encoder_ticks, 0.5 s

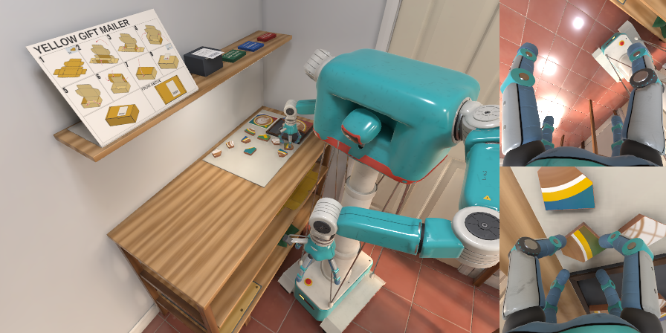R joints -52 -5 42 116 33 -80 78, -78 -489 864, -2 -1 -100, -69 -72 2, 58, tips 0 -35 123, 35 0 123, 0 36 123, -35 0 123. L joints 71 38 -77 91 -101 80 -23, 462 139 1042, 0 0 -100, 0 -100 0, 126, tips 0 73 123, 73 0 123, 0 -73 123, -73 0 123. Torso joints 648. Base. Camera 851 364 1797, -45 -60 -66, -77 63 -5
1454,1996,2531,3366,2424,1142,2937,58,0,-35,123,35,0,123,0,36,123,-35,0,123,2851,2483,1168,3087,894,2955,1788,126,0,73,123,73,0,123,0,-73,123,-73,0,123,648,0,0,2048

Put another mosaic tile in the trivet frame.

1461,2001,2521,3359,2426,1149,2921,58,0,-35,123,35,0,123,0,36,123,-35,0,123,2851,2483,1168,3087,894,2955,1787,126,0,73,123,73,0,123,0,-73,123,-73,0,123,648,0,0,2048
